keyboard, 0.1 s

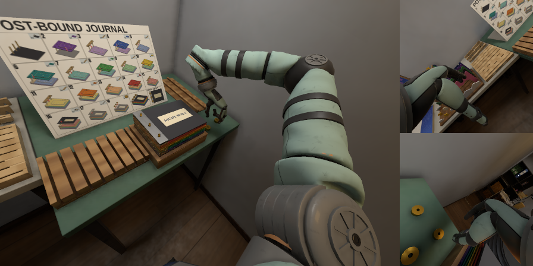R 129 328 430, 2 100 -2, 85 -3 -52, 24, tips 13 14 104, 13 65 105, 5 37 62. L -385 177 -74, 0 100 0, 68 0 -73, 81, tips 13 10 103, 18 -89 104, 3 -90 105. Base. Head -44 32. Camera 410, 16 69 71, 98 -22 0

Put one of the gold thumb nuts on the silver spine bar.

R> a1 f9 w5 q4
